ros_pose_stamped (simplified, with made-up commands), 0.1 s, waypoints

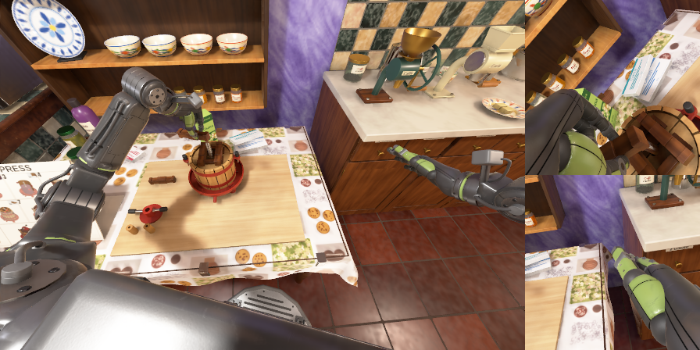R 460 -240 285, 7 67 -74, 99 -10 1, 28, tips 55 104 74, 26 141 100, 5 154 102, -18 145 97, -40 123 85. L 528 332 285, -1 -1 -100, -100 1 1, 8, tips 15 -30 124, 15 -61 125, 7 -46 63, -10 -43 55, -22 -42 51. Base. Camera 97 17 674, 61 14 -78, 22 -98 0
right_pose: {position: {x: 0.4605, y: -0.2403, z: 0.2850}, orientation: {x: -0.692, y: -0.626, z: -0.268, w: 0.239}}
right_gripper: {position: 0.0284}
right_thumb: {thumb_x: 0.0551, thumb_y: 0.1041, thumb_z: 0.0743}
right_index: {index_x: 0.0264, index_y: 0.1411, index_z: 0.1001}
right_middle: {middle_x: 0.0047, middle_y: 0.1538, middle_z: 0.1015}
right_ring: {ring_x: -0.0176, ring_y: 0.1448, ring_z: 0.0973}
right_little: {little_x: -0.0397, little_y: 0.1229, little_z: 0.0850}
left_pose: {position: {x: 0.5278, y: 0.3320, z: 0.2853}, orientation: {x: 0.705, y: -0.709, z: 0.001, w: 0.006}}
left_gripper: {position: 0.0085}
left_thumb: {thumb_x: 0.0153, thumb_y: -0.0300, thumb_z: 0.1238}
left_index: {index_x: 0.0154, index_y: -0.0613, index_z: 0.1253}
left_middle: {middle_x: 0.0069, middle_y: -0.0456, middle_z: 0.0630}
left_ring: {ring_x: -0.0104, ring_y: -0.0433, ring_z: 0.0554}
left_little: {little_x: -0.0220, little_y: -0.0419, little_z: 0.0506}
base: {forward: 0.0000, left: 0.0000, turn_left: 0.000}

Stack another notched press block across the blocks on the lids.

right_pose: {position: {x: 0.4598, y: -0.2401, z: 0.2853}, orientation: {x: -0.691, y: -0.626, z: -0.270, w: 0.239}}
right_index: {index_x: 0.0264, index_y: 0.1436, index_z: 0.0961}
right_middle: {middle_x: 0.0048, middle_y: 0.1538, middle_z: 0.1015}
right_ring: {ring_x: -0.0179, ring_y: 0.1439, ring_z: 0.0979}
right_little: {little_x: -0.0396, little_y: 0.1228, little_z: 0.0848}
left_pose: {position: {x: 0.5644, y: 0.3171, z: 0.2973}, orientation: {x: 0.758, y: -0.653, z: 0.003, w: 0.002}}
left_gripper: {position: 0.0000}
left_thumb: {thumb_x: 0.0170, thumb_y: -0.0464, thumb_z: 0.1185}
left_index: {index_x: 0.0183, index_y: -0.0448, index_z: 0.1193}
left_middle: {middle_x: 0.0068, middle_y: -0.0452, middle_z: 0.0633}
left_ring: {ring_x: -0.0106, ring_y: -0.0437, ring_z: 0.0552}
left_little: {little_x: -0.0213, little_y: -0.0411, little_z: 0.0512}
base: {forward: 0.0000, left: -0.0006, turn_left: 0.000}
